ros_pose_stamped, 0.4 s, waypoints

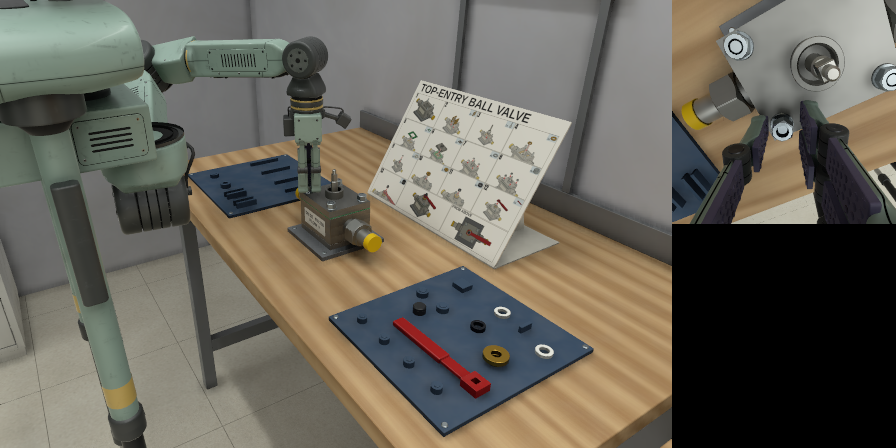R 552 60 114, 0 0 -100, -45 -89 0, 26. Base. Camera 73 -834 534, 46 76 -46, 85 -52 0
pose: {position: {x: 0.5525, y: 0.0601, z: 0.1140}, orientation: {x: 0.973, y: -0.231, z: 0.001, w: 0.000}}
gripper: {position: 0.0256}
base: {forward: 0.0000, left: 0.0000, turn_left: 0.000}

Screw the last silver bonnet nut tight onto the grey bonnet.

pose: {position: {x: 0.5526, y: 0.0623, z: 0.1140}, orientation: {x: 0.977, y: 0.211, z: 0.001, w: 0.000}}
base: {forward: -0.0002, left: 0.0002, turn_left: 0.000}
